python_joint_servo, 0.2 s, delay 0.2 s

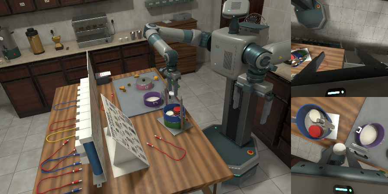R joints 109 24 -106 113 -76 76 85, 516 -59 149, -1 -1 -100, 0 -100 1, 53. L joints -19 123 22 100 120 -85 21, 506 502 305, 0 0 -100, 0 100 0, 128. Torso joints 688. Base. Camera 1219 963 915, -37 -76 -53, -86 49 -11
right.servo_j([1.908, 0.415, -1.857, 1.977, -1.334, 1.326, 1.484])
right.gripper.move(0.053)
left.servo_j([-0.326, 2.145, 0.384, 1.750, 2.103, -1.479, 0.360])
left.gripper.move(0.128)
torso.move(0.688)
base.move(0.000, 0.000, 0.000)

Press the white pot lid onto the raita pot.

right.servo_j([1.878, 0.163, -1.813, 1.694, -1.286, 1.350, 1.458])
right.gripper.move(0.043)
left.servo_j([-0.326, 2.146, 0.386, 1.750, 2.105, -1.479, 0.361])
